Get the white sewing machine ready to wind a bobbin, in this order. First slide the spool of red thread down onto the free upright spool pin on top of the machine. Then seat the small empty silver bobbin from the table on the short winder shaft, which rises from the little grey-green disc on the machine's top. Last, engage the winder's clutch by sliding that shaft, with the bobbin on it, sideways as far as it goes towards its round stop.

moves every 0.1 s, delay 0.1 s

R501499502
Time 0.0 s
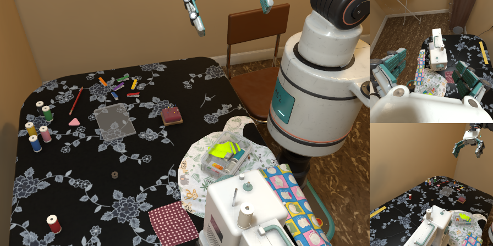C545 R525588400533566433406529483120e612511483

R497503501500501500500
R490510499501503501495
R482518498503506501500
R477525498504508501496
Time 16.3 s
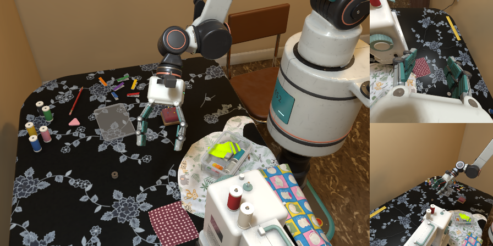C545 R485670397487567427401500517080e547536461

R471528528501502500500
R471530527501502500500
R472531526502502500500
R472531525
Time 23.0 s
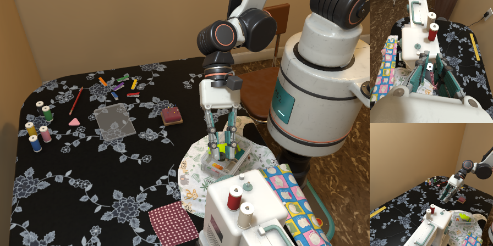C545 R525656378507570429400500490019e572522457

R524497486499494500500
R519498489499495499500
R514499492500497499500
R507499496500498500500
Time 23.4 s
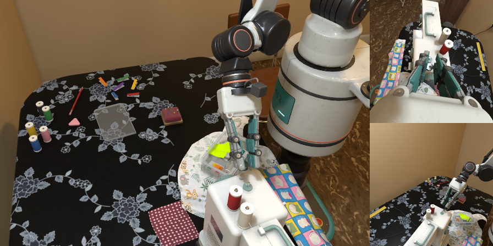C545 R536654370513570429402500482019e576521455

R503499500
hold
hold
hold
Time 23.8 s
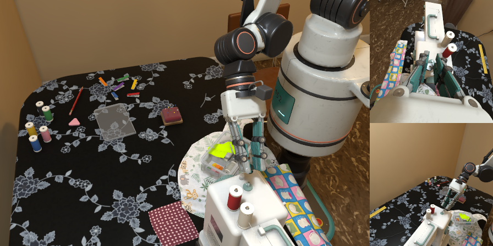C545 R538655369514570430402500480019e576521454

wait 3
R500498502
hold
R501499502
hold
hold
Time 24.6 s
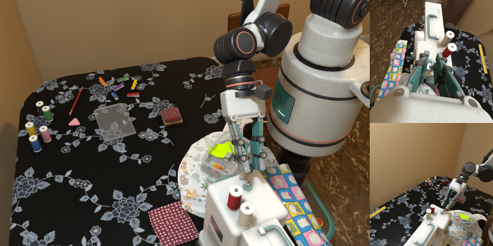C545 R538655369514570430402500480019e576521454

R501498500
R501498498
R501499496
R500499496
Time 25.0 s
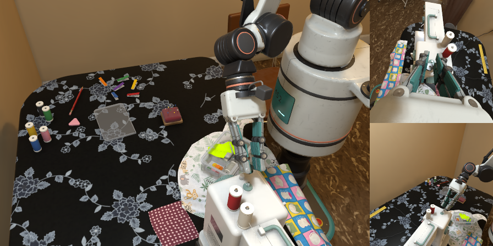C545 R538655368514570430402500480019e576522453

R500498496
R501498496
R501499496
R500499496
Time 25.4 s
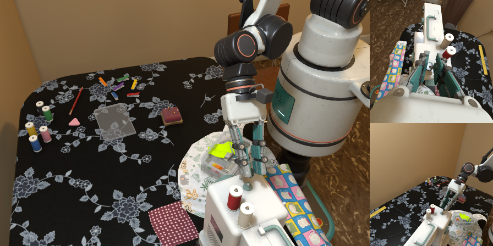C545 R538655366514570430402500480019e576522452

R500499495
R501500496
R501501497
R501502498
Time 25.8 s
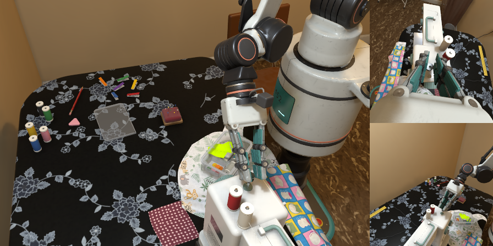C545 R538655363514570430402500480019e576523451

R501503500
R501503501
R501504502
R501505502
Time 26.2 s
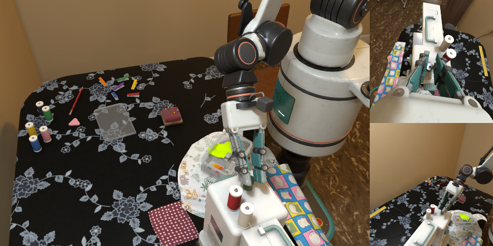C545 R538657363514570429402499480019e575524449

R501504502
R501504502
R501504502
R502504501
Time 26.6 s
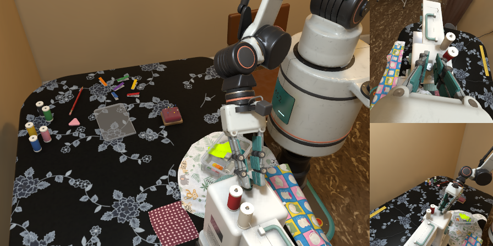C545 R537660363514570429402499480019e572525448

R502503501
R501503502
R501498501
R501498501
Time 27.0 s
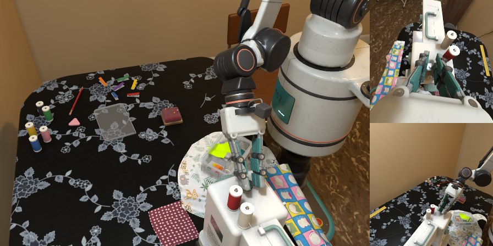C545 R537661363514569429402499480019e571526446

hold
hold
hold
hold
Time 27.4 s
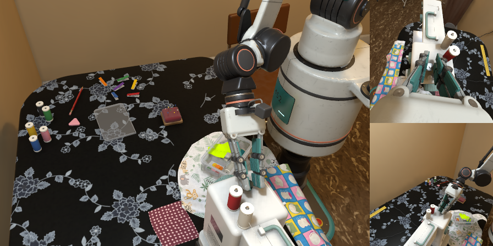C545 R537661362514570430402500480019e571526447

hold
R501498503
R500499505
R500499506
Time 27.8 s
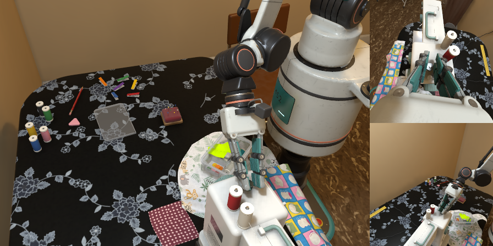C545 R537661363514570430402500480019e571526447

R500498507
R500498506
R500498505
R500498505
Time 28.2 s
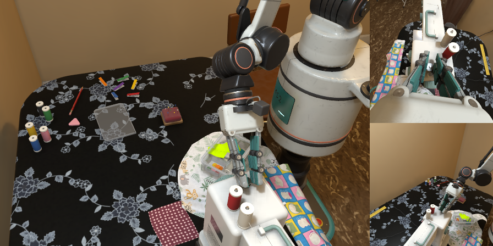C545 R537661365514570430402500480019e571526448

hold
R501499505
hold
hold
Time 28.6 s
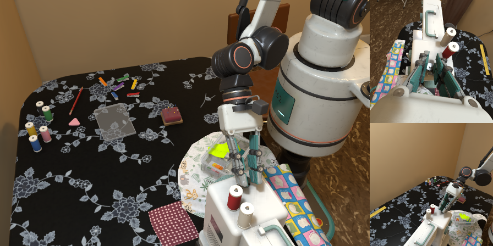C545 R536661365514569429402499480019e571526448

hold
R501499503501500500511
R501497502
R501488503
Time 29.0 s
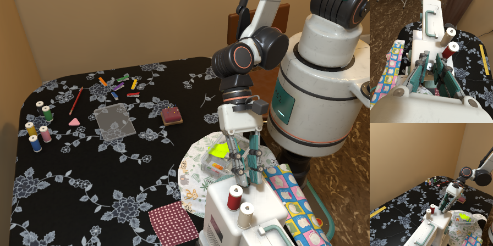C545 R536661365514569429402499480020e570526448

R500478505
R500471509
R499468513500500500535
R498470516
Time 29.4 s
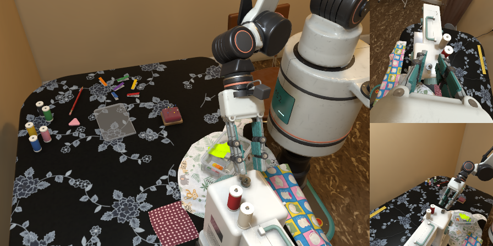C545 R536649369514570430402500480041e580519458

R497474516
R497479514
R499485511
R500491506
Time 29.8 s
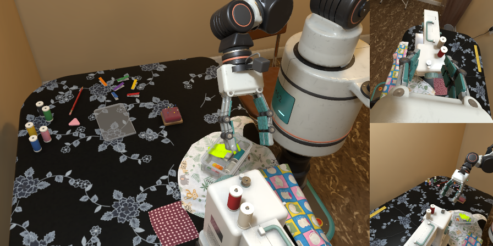C545 R535640375514570430402500480065e588515466

hold
hold
hold
hold
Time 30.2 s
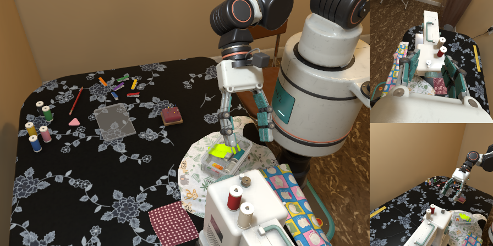C545 R535640375514570430402500480065e589515466

hold
hold
hold
hold
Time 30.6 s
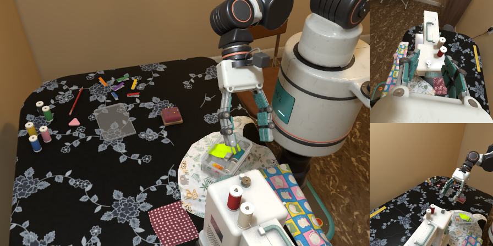C545 R535640375514570430402500480065e589515466

hold
hold
hold
hold
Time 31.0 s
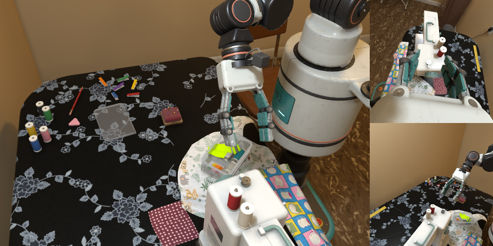C545 R535640375514570430402500480065e589515466

done
